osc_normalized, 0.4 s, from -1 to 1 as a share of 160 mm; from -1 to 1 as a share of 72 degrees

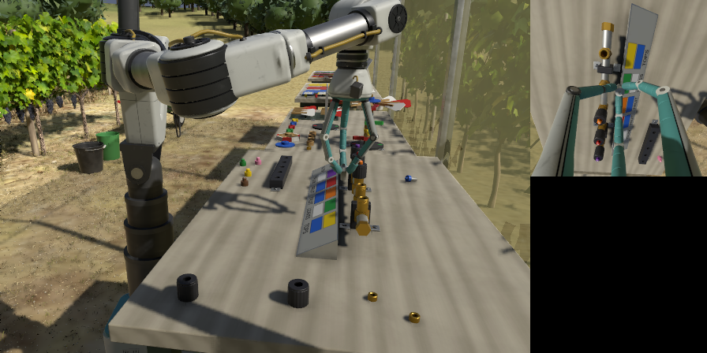R 512 -318 128, -1 0 -100, -83 56 1, 14, tips 0 -10 199, 12 7 199, -14 9 199. Base. Camera 328 -1156 387, 2 95 -31, 100 -2 0

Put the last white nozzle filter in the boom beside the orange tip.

[0.143, 0.035, -0.017, 0.001, 0.001, 0.076, 1.00, 0.000, 0.000, 0.000, 0.000, 0.000, 0.000, 0.000, 0.000, 0.000, 0.000, 0.000, 0.000]
